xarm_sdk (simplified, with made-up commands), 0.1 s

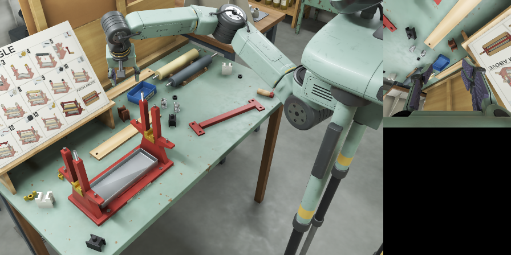R 781 224 223, 29 -25 -93, 68 73 2, 65. Base. Camera -60 851 928, 49 -56 -67, -75 -66 0
arm.set_servo_cartesian([781.0, 223.5, 222.9, 178.9, 22.2, 136.6])
arm.set_gripper_position(457)
base.move(0.0, 0.0, 0.0)

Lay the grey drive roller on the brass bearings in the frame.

arm.set_servo_cartesian([794.6, 174.4, 206.9, 178.8, 19.7, 130.6])
base.move(0.1, 0.1, 0.0)
